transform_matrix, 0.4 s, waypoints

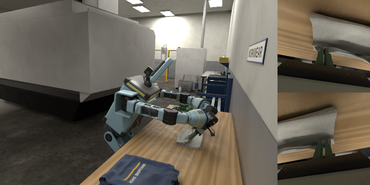R 531 -106 860, -58 -1 -82, 0 -100 1, 9. L 528 96 864, -57 1 -82, -1 -100 0, 5. Base. Camera 656 -1387 1449, -39 90 -20, 91 40 2
right matrix: 0.816 0.004 -0.578 0.531 -0.001 -1.000 -0.008 -0.106 -0.578 0.007 -0.816 0.860; gripper: 0.009
left matrix: 0.818 -0.012 -0.575 0.528 -0.010 -1.000 0.007 0.096 -0.575 0.000 -0.818 0.864; gripper: 0.005
base: 0.000 0.000 0.000

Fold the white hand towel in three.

right matrix: 0.865 0.004 -0.501 0.547 -0.001 -1.000 -0.010 -0.106 -0.501 0.009 -0.865 0.857; gripper: 0.005
left matrix: 0.864 -0.013 -0.503 0.545 -0.012 -1.000 0.005 0.096 -0.503 0.001 -0.864 0.861; gripper: 0.007
